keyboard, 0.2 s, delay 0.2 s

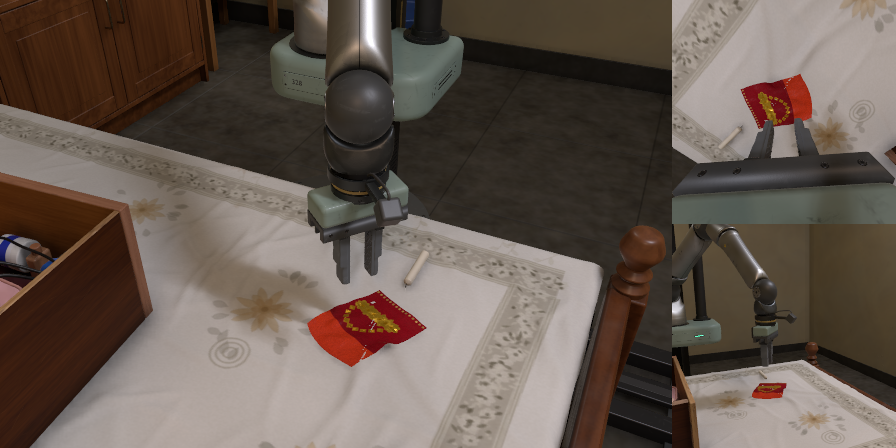R 23 532 637, 0 100 1, -91 1 -42, 28. Camera 638, 0 59 81, 100 1 0

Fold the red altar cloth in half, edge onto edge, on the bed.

> a9 f26 s7 q3
